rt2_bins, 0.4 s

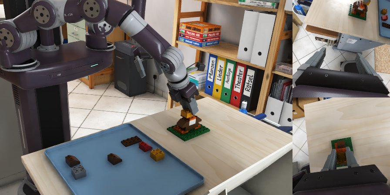R 564 153 91, 12 47 -87, 97 -24 0, 30. L 261 312 108, 60 -18 -78, -21 -97 6, 94. Base. Camera 1020 -665 537, -57 71 -41, 77 64 4

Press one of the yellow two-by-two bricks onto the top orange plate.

0 128 127 122 128 128 128 200 128 128 128 128 128 128 0 128 128 128
